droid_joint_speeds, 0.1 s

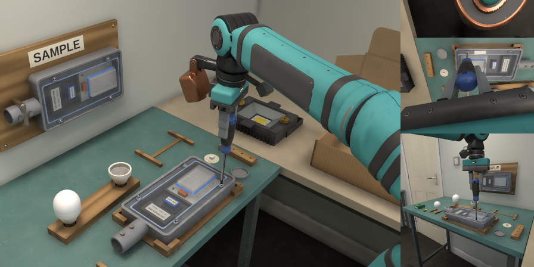R joints 3 -22 114 0 89 -38, 424 -20 212, 0 0 -100, -57 82 0, 31. Camera -264 468 751, 71 -43 -55, -49 -87 5

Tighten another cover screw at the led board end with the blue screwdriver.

[-0.01, 0.00, 0.00, 0.00, 0.00, 2.04, 0.80]
